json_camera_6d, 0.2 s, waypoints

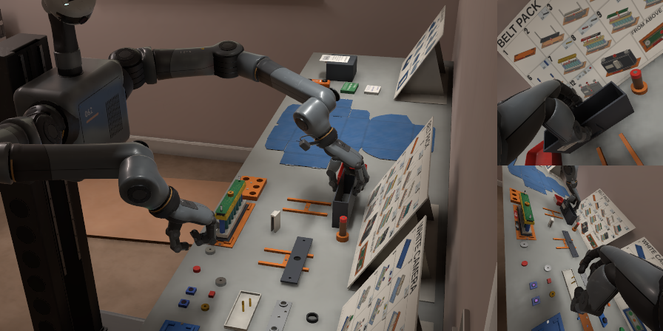R -110 169 1340, 3 88 48, 91 -22 36, 14, tips 17 25 108, 26 68 109, 6 44 75, -13 40 67. L 262 60 1737, 3 88 47, -96 -10 26, 36, tips 17 -19 123, 26 -72 125, 6 -72 125, -13 -41 66. Base. Camera 1789, -3 -88 -47
{"right": {"position": [-0.110, 0.169, 1.340], "rotation": [-0.421, -0.422, 0.803, 0.906, -0.225, 0.358], "gripper": 0.014, "thumb": [0.017, 0.025, 0.108], "index": [0.026, 0.068, 0.109], "middle": [0.006, 0.044, 0.075], "ring": [-0.013, 0.040, 0.067]}, "left": {"position": [0.262, 0.060, 1.737], "rotation": [-0.280, 0.459, -0.843, -0.959, -0.104, 0.263], "gripper": 0.036, "thumb": [0.017, -0.019, 0.123], "index": [0.026, -0.072, 0.125], "middle": [0.006, -0.072, 0.125], "ring": [-0.013, -0.041, 0.066]}, "base": [0.000, 0.000, 0.000]}

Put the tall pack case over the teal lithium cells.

{"right": {"position": [-0.110, 0.169, 1.340], "rotation": [-0.421, -0.422, 0.803, 0.906, -0.225, 0.358], "gripper": 0.014, "thumb": [0.017, 0.025, 0.108], "index": [0.026, 0.068, 0.109], "middle": [0.006, 0.044, 0.075], "ring": [-0.013, 0.040, 0.067]}, "left": {"position": [0.262, 0.056, 1.735], "rotation": [-0.282, 0.460, -0.842, -0.959, -0.103, 0.265], "gripper": 0.019, "thumb": [0.019, -0.045, 0.116], "index": [0.025, -0.060, 0.122], "middle": [0.006, -0.060, 0.121], "ring": [-0.013, -0.041, 0.063]}, "base": [0.000, 0.000, 0.000]}
